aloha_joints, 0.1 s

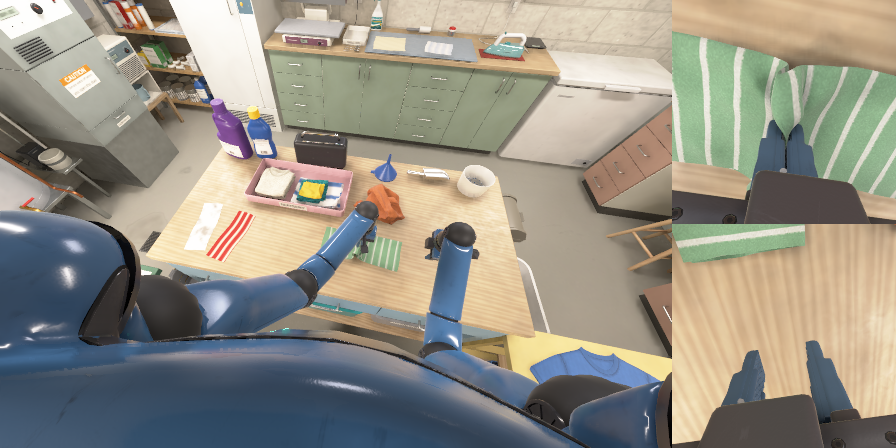R joints 5 5 106 1 -96 -94, 511 -249 103, 25 0 -97, 97 -2 25, 39. L joints -26 22 70 0 -92 25, 524 6 34, 1 0 -100, -1 -100 0, 6. Torso joints 839. Base. Camera 98 14 851, 52 11 -85, 21 -98 0
[-0.445, 0.385, 1.229, -0.007, -1.608, 0.436, 0.06, 0.089, 0.079, 1.844, 0.021, -1.671, -1.635, 0.41, 0.839, 0.000, 0.000, 0.000]

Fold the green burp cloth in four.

[-0.444, 0.383, 1.279, -0.007, -1.658, 0.434, 0.05, 0.089, 0.079, 1.842, 0.021, -1.670, -1.635, 0.41, 0.840, 0.000, 0.000, 0.000]
